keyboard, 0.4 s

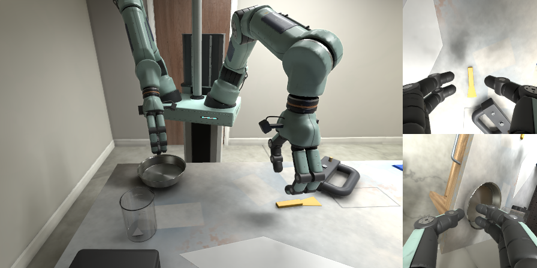R -145 345 637, 17 82 -55, 24 -58 -78, 23, tips 0 -23 177, 15 22 178, -15 23 178. L 210 317 430, 0 100 0, -17 0 99, 60, tips 0 42 167, 15 -41 169, -15 -41 169. Camera 411, 0 42 91, 100 0 0

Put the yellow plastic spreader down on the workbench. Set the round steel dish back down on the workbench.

R> a6 r38 w22 z15 thumb 0 -4 -1 index 0 4 -1 middle 0 3 -1 L> r10 x1
